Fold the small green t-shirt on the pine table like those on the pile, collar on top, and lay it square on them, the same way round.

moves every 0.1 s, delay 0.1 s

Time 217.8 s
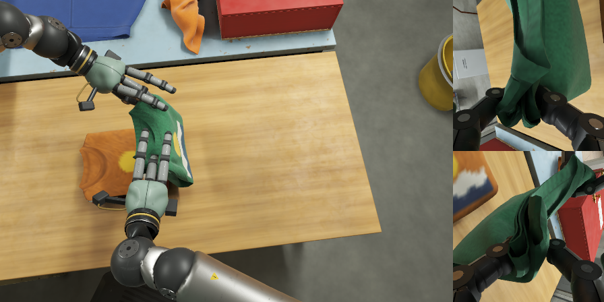C573 R462664296496555584518418555003t500486645i523578645m500507648r477578645e546612215 L456665332570566472436575515004t500510645i523423645m500488648r477422645e354590298

hold
hold
hold
hold
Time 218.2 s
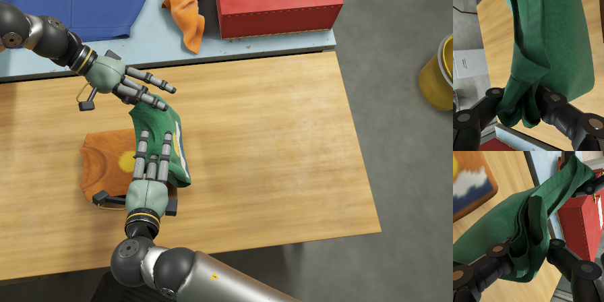C573 R462664296496555584518418555003t500486645i523578645m500507648r477578645e546612215 L456665332570566472436575515004t500510645i523423645m500488648r477422645e354590298

hold
R500500498 L499500499
R496502498 L496503498
R492503497 L492506497
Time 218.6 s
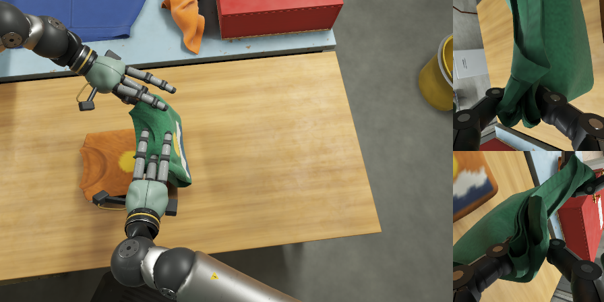C573 R462664296496555584518418555003t500486645i523578645m500507648r477578645e545612216 L456665332570566472436575515004t500510645i523423645m500488648r477422645e353591298

R488504497 L489508497
R487504497 L488509497
R486505496 L488508497
R485506496 L487507497500500499500
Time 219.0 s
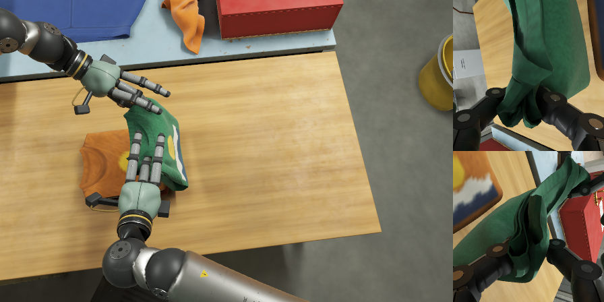C573 R457666295496555583518418555003t500486645i523578645m500507648r477578645e542613220 L452669331570566472436575515004t500510645i523423645m500488648r477422645e350592297

R484506496500500499500 L485506497e492501498
R483505497 L483506496501501499500e491499498
R482506496500500499500 L482504496
R481506496501500499500 L482504496500500498500
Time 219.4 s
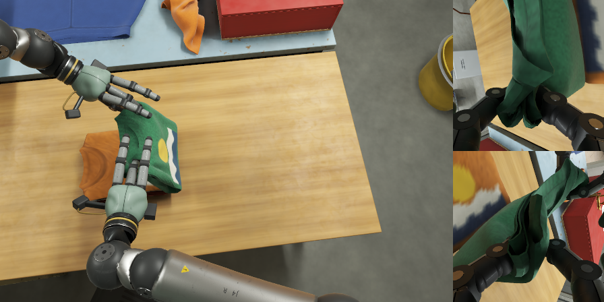C573 R450669295497555583517418555003t500486645i523578645m500507648r477578645e535614226 L445672330571565472437576516004t500510645i523423645m500488648r477422645e344592295

R480506496501500499500 L482505496
R481507497500500498500 L482506497500500499500
R482508496 L482508497500500499500
R482509496500500499500 L483508496500500498500
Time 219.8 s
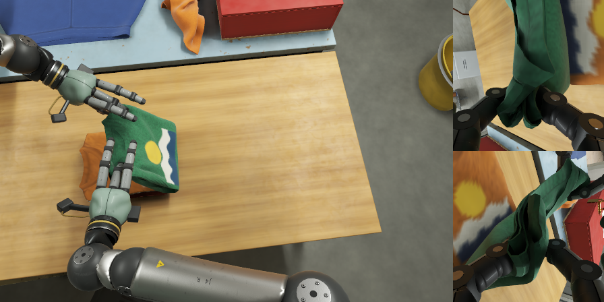C573 R441672294498555584515417554003t500486645i523578645m500507648r477578645e527615233 L437675329572563472439577516004t500510645i523423645m500488648r477422645e339594293

R482510496500500498500 L483509496501500498500
R482511496500500498500 L483510497501500498500
R483512496501500498500 L484511497
R484513496 L484512497500500499500
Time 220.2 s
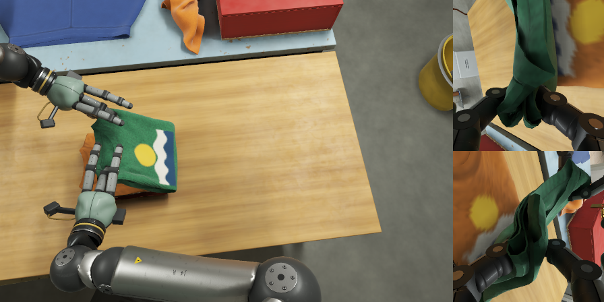C573 R433677293500555584513417554003t500486645i523578645m500507648r477578645e517617238 L429679329574561472441579516004t500510645i523423645m500488648r477422645e334596291

R485512497500500499500 L485512497500500498500
R486512496500500498500 L487511497500500498500
R487513496500500498500 L488512497501500498500
R488513497500500498500 L488512497501500497500
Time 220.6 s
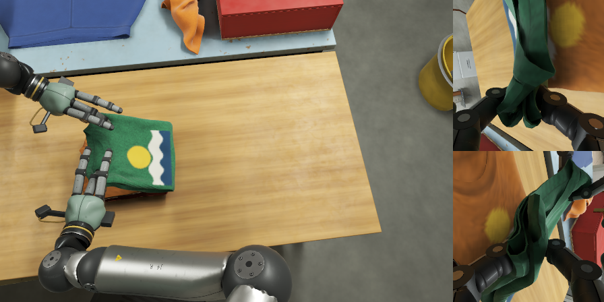C573 R426683292501554584510416554003t500486645i523578645m500507648r477578645e508620241 L422685328576559472443581516004t500510645i523423645m500488648r477422645e331599289

R489513497500500497500 L489512497
R490513497 L490512498500500498500
R491512497500500498500 L492511497500500497500
R492511497501500498500 L492511497501500498500
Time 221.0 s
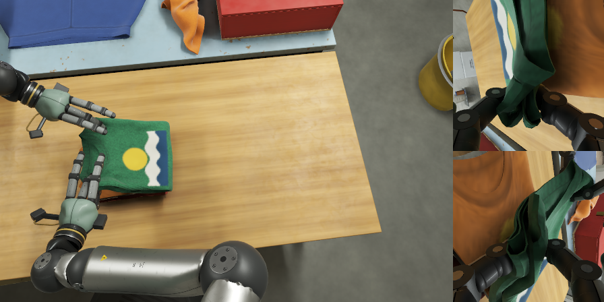C573 R421689292503554584507416554003t500486645i523578645m500507648r477578645e501623241 L417691327578556472446583516004t500510645i523423645m500488648r477422645e330603287

R493510497501500498500 L493510498501500498500
R494509498 L494508499
R497506498 L497505498
R499501498
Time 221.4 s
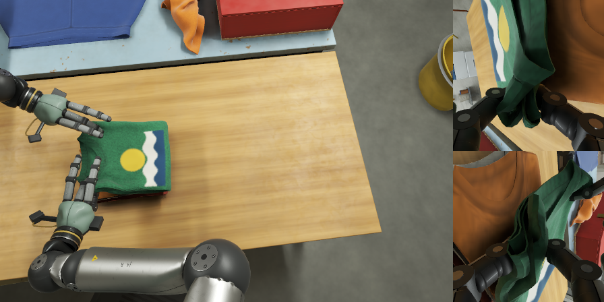C573 R418694291505553585505415553003t500486645i523578645m500507648r477578645e496624242 L415695327579554473448584517004t500510645i523423645m500488648r477422645e330605287

hold
hold
hold
hold
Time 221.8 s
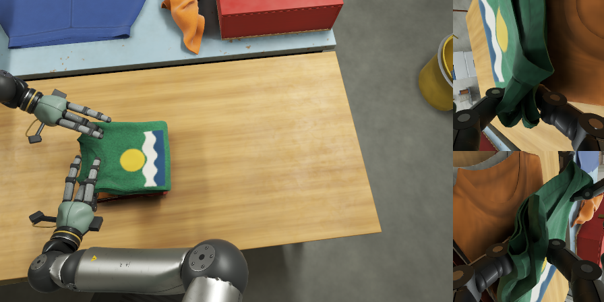C573 R418694291505553585505415553003t500486645i523578645m500507648r477578645e497624242 L415696327579554473448584517004t500510645i523423645m500488648r477422645e330605287

hold
R499501498500500499500 L499500498
R498502497 L498501497500500499500
R497503497 L497502497
R497503497 L496503497
R497504496500500499500 L496504496500500499500
